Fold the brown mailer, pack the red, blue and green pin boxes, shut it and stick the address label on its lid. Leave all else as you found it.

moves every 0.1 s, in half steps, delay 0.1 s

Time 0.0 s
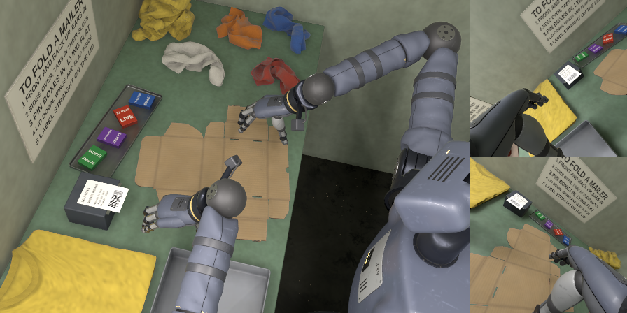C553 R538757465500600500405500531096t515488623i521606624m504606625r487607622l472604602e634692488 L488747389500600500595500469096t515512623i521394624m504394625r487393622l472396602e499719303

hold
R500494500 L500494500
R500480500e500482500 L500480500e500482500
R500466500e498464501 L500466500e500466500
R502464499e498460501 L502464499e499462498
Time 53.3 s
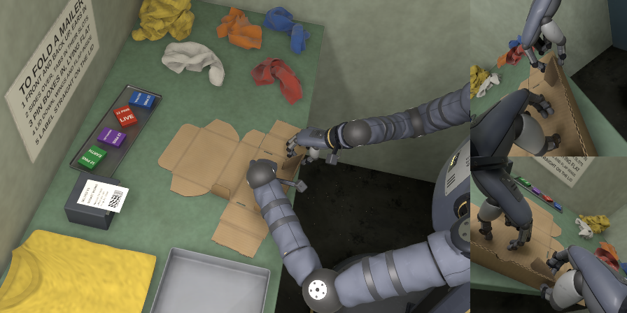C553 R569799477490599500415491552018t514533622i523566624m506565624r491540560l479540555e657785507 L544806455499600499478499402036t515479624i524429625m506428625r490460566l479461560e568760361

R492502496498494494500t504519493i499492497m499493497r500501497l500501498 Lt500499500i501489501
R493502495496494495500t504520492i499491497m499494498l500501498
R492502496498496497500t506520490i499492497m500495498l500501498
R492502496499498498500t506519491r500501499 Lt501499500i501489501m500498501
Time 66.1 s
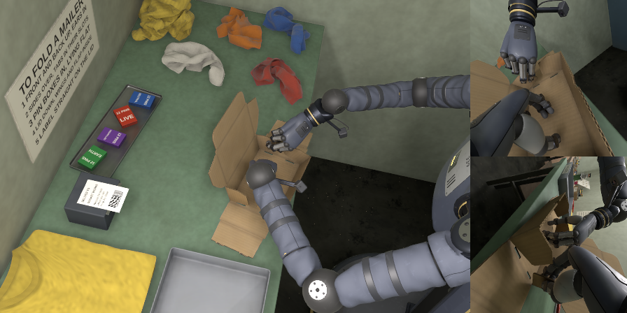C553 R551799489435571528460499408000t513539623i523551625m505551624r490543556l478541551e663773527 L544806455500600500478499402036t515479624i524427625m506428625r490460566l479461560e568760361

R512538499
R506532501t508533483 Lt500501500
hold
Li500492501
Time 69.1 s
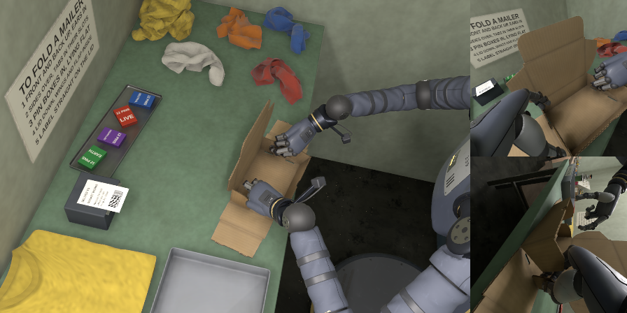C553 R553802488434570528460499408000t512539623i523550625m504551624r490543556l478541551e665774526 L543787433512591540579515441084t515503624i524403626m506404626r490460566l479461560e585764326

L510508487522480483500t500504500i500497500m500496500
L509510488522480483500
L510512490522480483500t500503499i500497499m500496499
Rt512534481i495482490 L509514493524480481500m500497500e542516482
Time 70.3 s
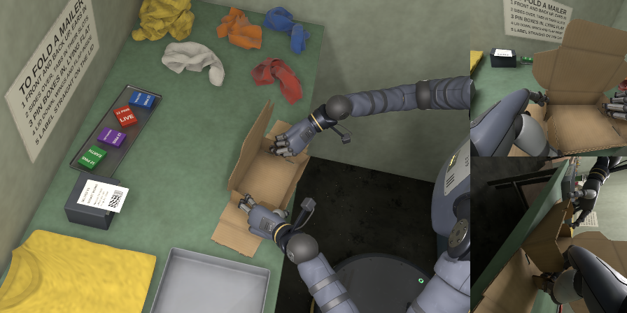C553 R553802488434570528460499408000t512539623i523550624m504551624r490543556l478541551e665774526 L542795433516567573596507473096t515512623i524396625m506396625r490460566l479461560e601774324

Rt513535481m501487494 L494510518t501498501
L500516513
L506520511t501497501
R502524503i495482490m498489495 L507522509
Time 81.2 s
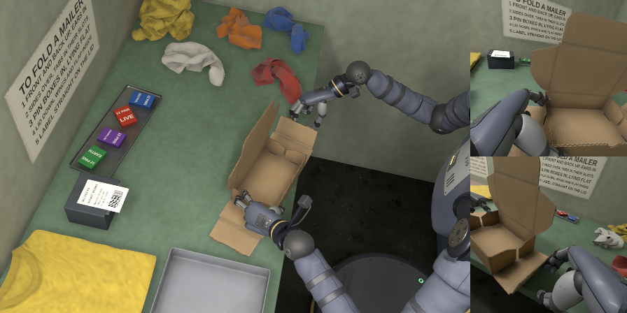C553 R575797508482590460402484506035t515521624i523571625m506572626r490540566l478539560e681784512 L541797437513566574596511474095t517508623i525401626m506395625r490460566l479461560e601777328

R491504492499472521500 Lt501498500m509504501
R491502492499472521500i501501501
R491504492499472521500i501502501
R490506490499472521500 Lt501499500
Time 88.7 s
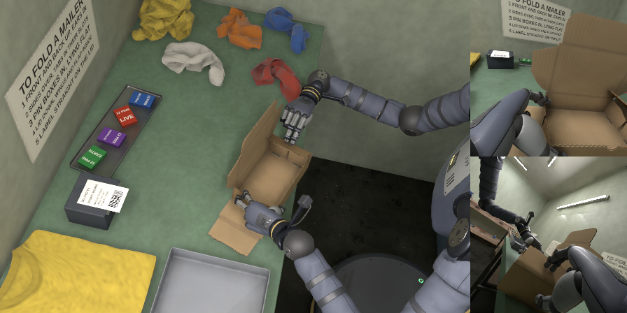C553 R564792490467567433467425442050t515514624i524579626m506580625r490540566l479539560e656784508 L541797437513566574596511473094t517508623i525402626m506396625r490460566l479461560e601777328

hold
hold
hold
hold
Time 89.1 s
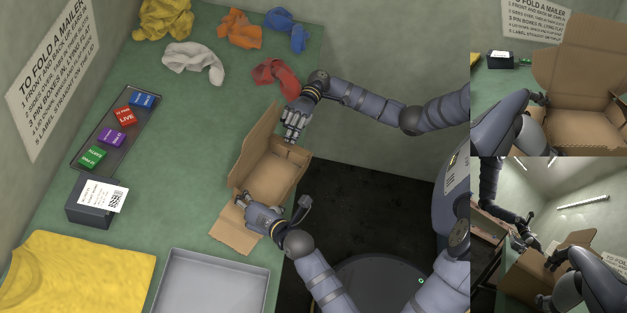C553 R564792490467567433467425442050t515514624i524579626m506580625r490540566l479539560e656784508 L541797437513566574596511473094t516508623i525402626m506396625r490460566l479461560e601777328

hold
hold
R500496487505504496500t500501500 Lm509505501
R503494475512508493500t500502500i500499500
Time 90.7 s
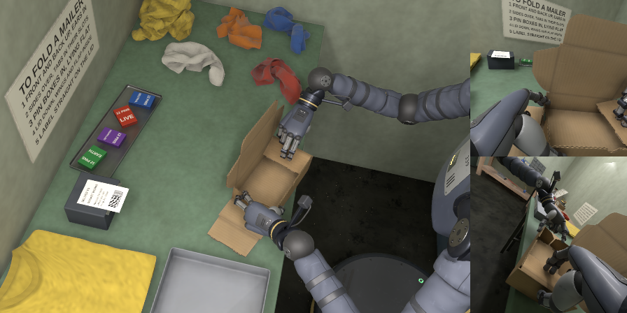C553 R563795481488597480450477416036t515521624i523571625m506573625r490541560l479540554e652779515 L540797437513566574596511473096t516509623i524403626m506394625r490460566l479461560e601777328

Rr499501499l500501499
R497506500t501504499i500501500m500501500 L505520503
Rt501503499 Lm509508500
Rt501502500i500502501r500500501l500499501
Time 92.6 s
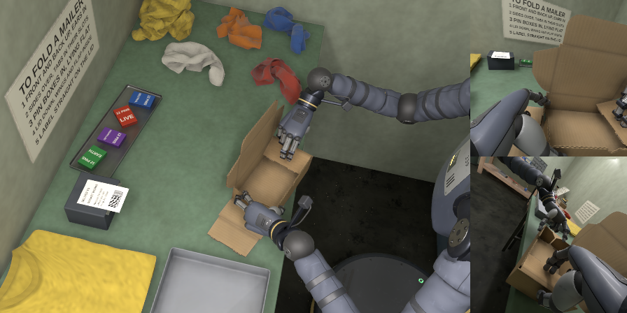C553 R563795481488597481450478416036t516521624i524572625m506573625r490542559l478541553e652779515 L540797437512566574596512473095t517509623i523403626m507394625r490460566l479461560e601777328

Rt500505500i500499500m500498500
Rt500504500m500499500
Rt500503500i500501500r500499501l501499501 Lm507513502
Rt500502500r500499502
Rt500501500m499500500r500499503l500499502
Rl500499502
Rr500499503l500500502
Ri500501500l501500502 Lm507514502
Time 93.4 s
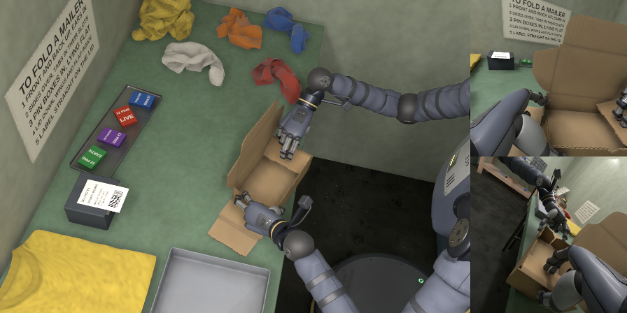C553 R563795481488598481450478416037t515520625i524572625m506574625r490541561l478540556e652779515 L540797437512566574596512473095t517509623i523403626m507394625r490460566l479461560e601777328

Rm501500500r500500502
Rt500501499l500500501
Rr500500501l500500501
Lm506514502
R499504498t500505500i500498500m500498500
Rt500508500i500497500m500497500r500500497l500500498
Rt500508499
Rl501500498 Lm506515501
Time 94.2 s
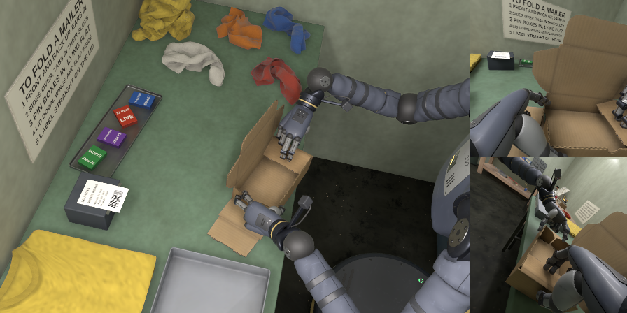C553 R563795481488597481450478416037t515521625i524572625m506574625r490541563l478540557e652779515 L540797437512566574596512473095t517509623i523403626m507395625r490460566l479461560e601777328

Rt500506499r500500497l501501498
Rt500504500i500499500m500498500r500501498
Rt500503500i499500500 Lt501497501m506515502
Rt500502500i500501500m500499500r500501501l500500501
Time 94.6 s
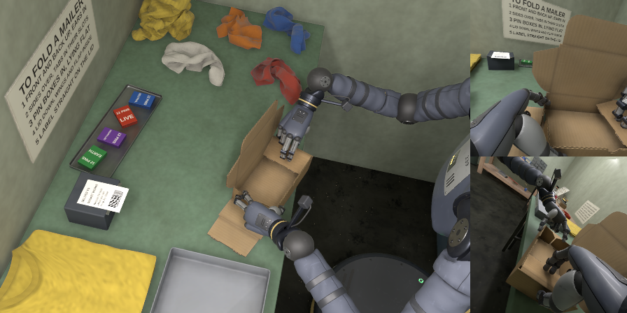C553 R563795481488597481450478416037t515520625i523572625m506573625r490541560l479541555e652779515 L540797437512566574596512473095t517510623i523404627m506395625r490460566l479461560e601777328

Rr500500502
Rl500499502 Li485509500
Rt500502500r500499502
Rl500499502
Rt500501500r500500502 Li485507499
Lm506516501
hold
Rl501500501 Li485509500
Rr500500501 Li485510500
Li485509500
Li485508499
hold
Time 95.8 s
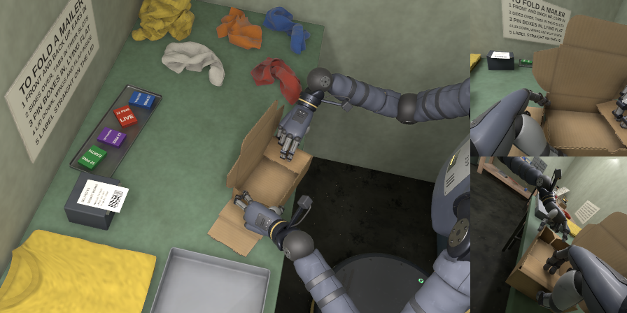C553 R563795481488597481450478416038t515520625i524573625m506573625r491541565l479539558e652779515 L540797437513566574596512473095t517509623i523404627m507395625r490460566l479461560e601777328

hold
R499508496509500493500m500501500 Li485507500m505516501
R498512491519500488500t500503499m500499500
R500516490523500484500t501505499i500499500m500498500r500500499l500500499
R501518489523500484500t501509499i500497500m500497500r499500498l500500498 L506522501
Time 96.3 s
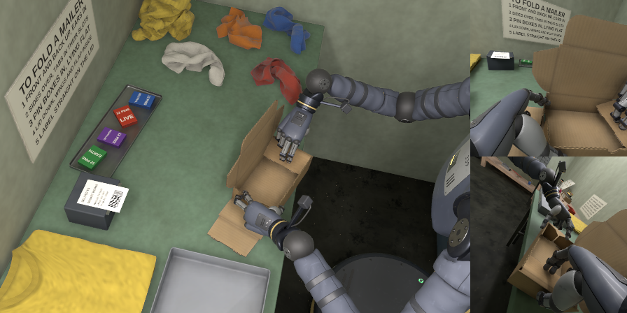C553 R563796480493599490449488415038t514519624i524573625m506573625r491541565l479539558e650778515 L540797437513566574596512473095t516509623i523404627m506395625r490460566l479461560e601777328

R502518496516500488500 Lm506517501
R504518502 Li486506499
R505516506t502510498i500497499m500496499r500500499 Lm506517502
R505514506497500500500t502509498i500496499m500495499
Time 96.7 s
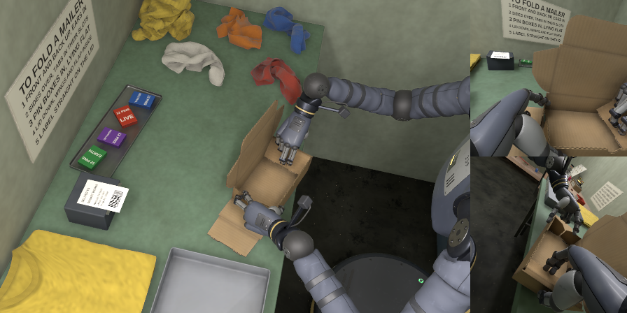C553 R564799480499600499448499414033t514523624i524570625m506572625r490541563l479539557e646776515 L540797437513566574596512473095t516509623i523404627m506395625r490460566l479461560e601777328

R505510506494500502500l500501499
R503508508492498503500t501506499i500495499m500495499
R503506508492498503500t501507499i499494499m500495499
R503504508491498505500t501507499i499493499m500494499r500500499 L507522502
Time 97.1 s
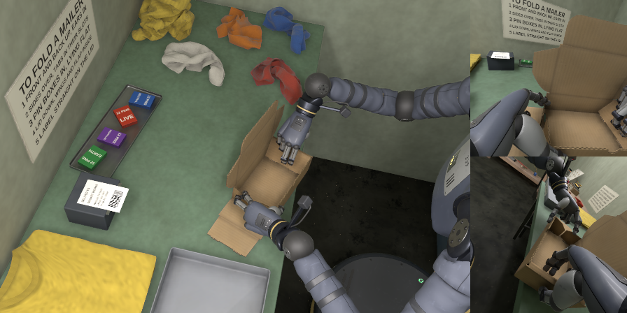C553 R565800481497600495449494414026t515528623i524569625m506570625r490541562l478540556e649777516 L540797437512566574596512473095t517509623i523404627m506395625r490460566l479461560e601777328

R502504506491496505500t501507499i499492499m500493498
R501504507491496505500t501508498i499492498m500493498 Lm506518501
R501502507489498506500t501509498i499491498m500493498r500501499l501500499
R501502507489498506500t501510498m500493498
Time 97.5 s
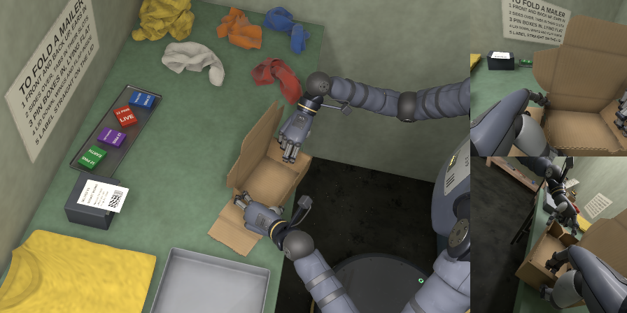C553 R565800481493599488451487414018t515532623i523566625m506565624r490541561l478540556e651778516 L540797437512566574596512473095t517509623i523404627m506395625r490460566l479461560e601777328

R499502506491496505500t500510497i500492498
R499502506491496505500t500511497i500491498m499493498r500500499l500500499 Li486507500
R500502503492498503500t500512497i499491498m499493498 Lt502497500
Rt501512497i499491498m500493498
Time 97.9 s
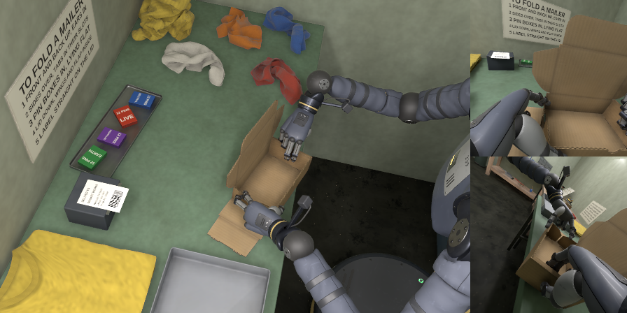C553 R566800482490598481454479414009t515537622i523561624m506561623r490541560l479540554e653779516 L540797437512566574596512473095t517509623i523404627m506395625r490460566l479461560e601777328

R497500500498500501500t501513496i499491497m500493498r500501499
Rt501515495i499490497m500492497 Lt502496501i486506499
Rt501517494i498489496m499491496l500501499 Li486505499
Rt501518493i498489496r500500499
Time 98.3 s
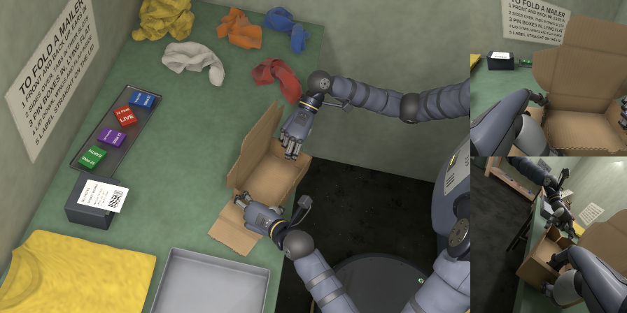C553 R566800482489597480454478414006t515538622i523559624m506558623r490542559l478540554e654779516 L540797437512566574596512473095t517510623i523404627m506395625r490460566l479461560e601777328

Rt501519492i498489496m499492496
Rt502520492m500491496 Lm506518501
Rt502521492i499488496r500500499 Lt502497500
Rt502522491i499488495m500490496l500500499 Li487505500
Rt502523490i498487495m499490495r500501499
Rt502524489i497487494m499489494 Lt502496501i487504499
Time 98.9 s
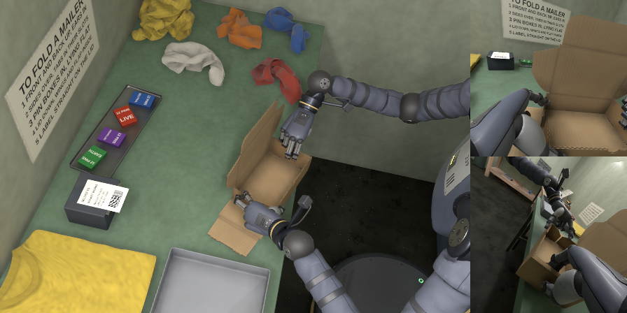C553 R566800482489597480454478414004t515538623i524558624m506557624r490542558l478541553e654779516 L540797437512566574596512473095t517509623i523404627m506395625r490460566l479461560e601777328

hold
Rt502526488i498486494m500488494r499500499l501500499 Li487503498
Li487503499
Rt502527487i498485494l500501499 Li487505500
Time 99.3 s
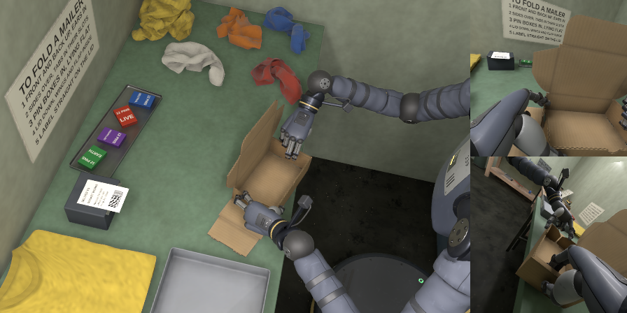C553 R566800482489597480454478414004t515538623i523557624m507557624r490543557l478541552e654779516 L540797437512566574596512473095t517510623i523404626m506395625r490460566l479461560e601777328

Rt502525488i498487494m498489494r500501499
R496504495506500495500t501521491i498489495m498491495 Lt502497500i487504499
R495506494515498490500t500518493i498490496m498492496 Li487503499
R495508494521498488500t500516494i498491497m499493497 Li487502499
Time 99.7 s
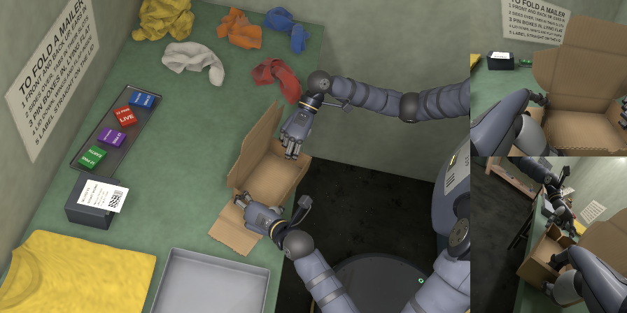C553 R566800482492598484453482413004t515538623i524557624m506557623r490543556l478542551e653779516 L540797437512566574596512473095t517509623i523404627m506395625r490460566l479461560e601777328

R496514495521500488500t500515494i498492497m500494497 Lt502496501m506519501
R496520498514500492500t500514494i499493497m500495497 Li487503499
R498526501t500514495m500496498 Li487503499
R501532504502500496500i499495498m500497499 L506522501i487502499
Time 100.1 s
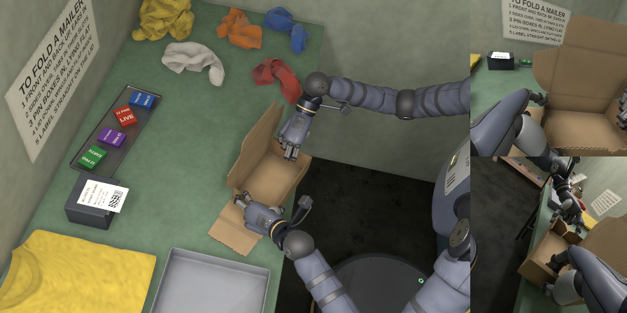C553 R565801482497600496453495412004t515537623i524557624m506556622r490543556l478542551e649776517 L540797437512566574596512473095t517509623i523404627m506395625r490460566l479461560e601777328

R502538506t502515495 Li487503499
R502538506i499495499
R503544508 Lt501497500m506521501
R505548509t502514495 Lt501498500i487505500
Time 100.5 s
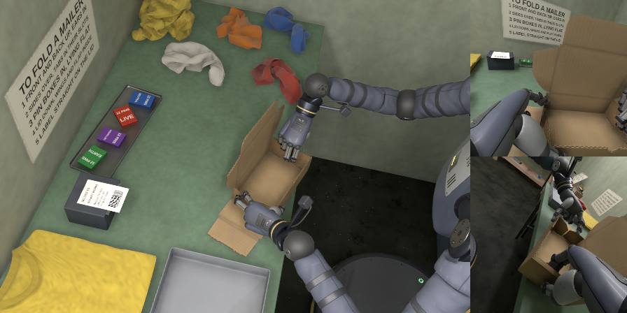C553 R565802482496600496453495412004t515537623i523557624m506556623r490544555l478542551e650776517 L541797437513566574596512473095t517508623i523403626m506394625r490460566l479461560e601777328

R505552509499500493500 Lt501498500i487506500
Li487505500
R506552511 Lm505523501
hold
Lt501497501i487504499
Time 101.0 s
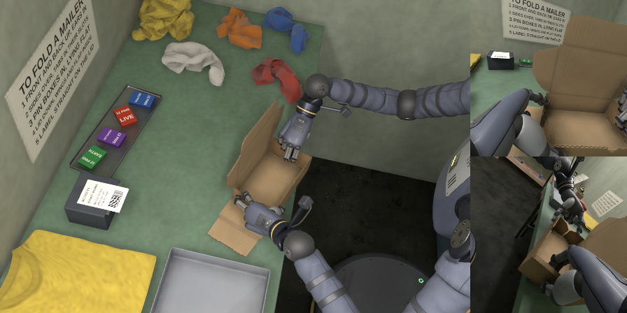C553 R565802482494600497454495411004t516537623i524557624m506556623r490544555l478542551e650776517 L541797437513566574596512473095t518508623i523403627m506394625r490460566l479461560e601777328

hold
Li488503499m505524501
Li488504499
Lt500497501i488504500
Lt500497500i488506500m505525501
Lt500498500
Lt500497500i488504499m505525501
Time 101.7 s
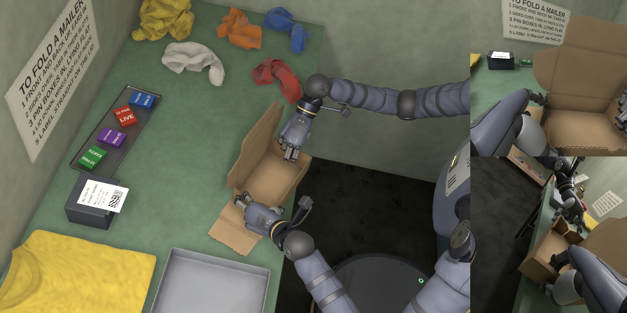C553 R565802482494600498454495411004t516537623i524557624m506556623r490544555l478542551e650776517 L541797437513566574596512473095t517509623i523403626m506394625r490460566l479461560e601777328

Lt500497501m505525501
hold
Li488504500m505526501
hold
Lt500497500i489505500m505526500
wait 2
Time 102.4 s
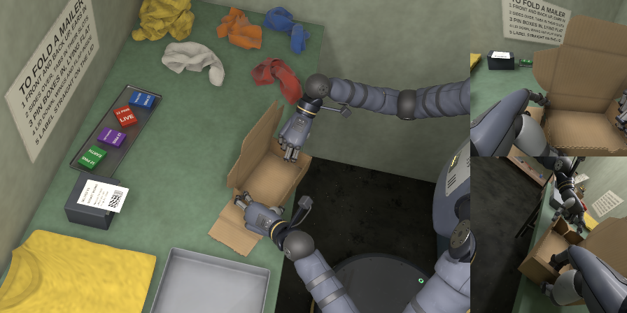C553 R565802482494600498454495411004t516537623i524557624m506556623r490544555l478542551e650776517 L541797437513566574596512473095t517509623i523404627m506395625r490460566l479461560e601777328

Lt500497501m504526500
Lm504527500
Li489505500
hold
Lt500497500
Li489504500
Li489503499
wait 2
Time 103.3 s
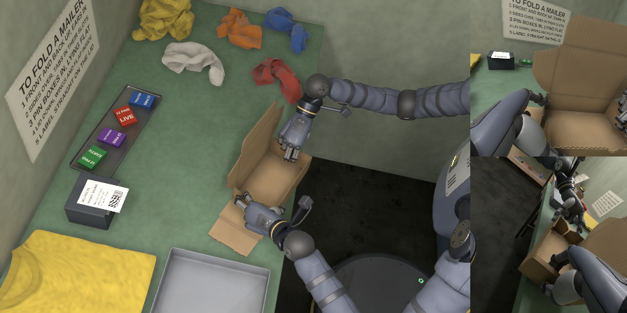C553 R565802482494600498454495411004t516537623i524557624m506556623r490544555l478542551e650776517 L541797437512566574596512473095t517509623i523404627m506395625r490460566l479461560e601777328

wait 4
Li489504500m504527499
hold
hold
Li490505500
hold
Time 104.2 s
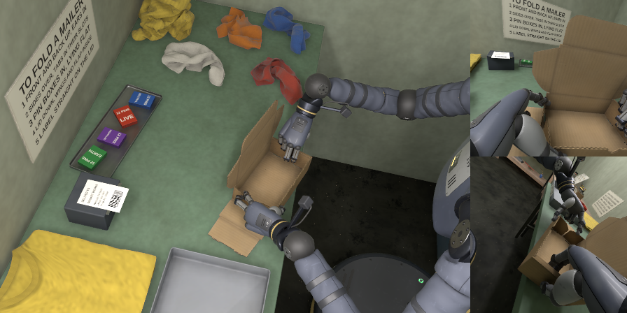C553 R565802482494600498454495411004t516537623i524557624m506556623r490544555l478542551e650776517 L541797437512566574596512473094t517509623i523405627m506396625r490460566l479461560e601777328

hold
Lm504527500
hold
Li490504500
hold
R505550509t501517494i498494498m499496499 L504520502i490503500
R503542508t502522491i498491496m499493497 L500512500495502491500i489502499
R502530506t502523490 L495500497494504492500t500494502i490503500m504529499
R501520502 L492488486491508495500i490501500
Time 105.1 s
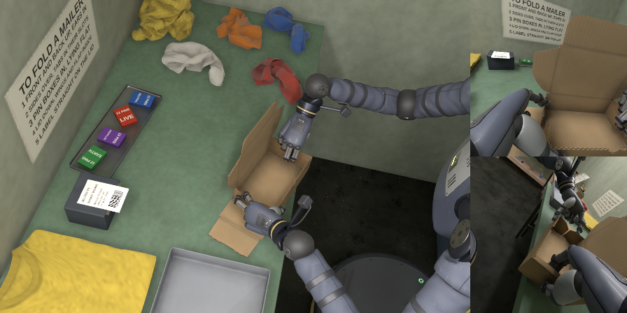C553 R565802482495600498454496411004t516537623i523557624m506556623r490544555l478542551e650776517 L540796437513567573596511473094t517510623i523406627m506397625r490460566l479461560e600777328

R499510498 L489476476486514498500t499491503i491501500m504529498
R499508498 L486472465484518502500i492495498m504524497
R498508501i498490496m500492496 L484474460482520504500t499495502i500492498m501501500
R501508512498498497500 L491482472485516504500t499501500i505489497m499486501
